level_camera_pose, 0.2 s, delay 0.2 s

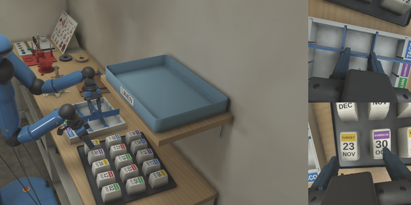R -281 1032 1221, 34 92 20, 50 0 -87, 94. L -278 1015 1463, 21 91 -36, -86 -1 -51, 39. Base. Camera 1141, 3 54 84, 100 -6 0
R430758555534592520550500413094 L431754616521591464414499449039 B500500500

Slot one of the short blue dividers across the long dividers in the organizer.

L431760616521591465414500449032
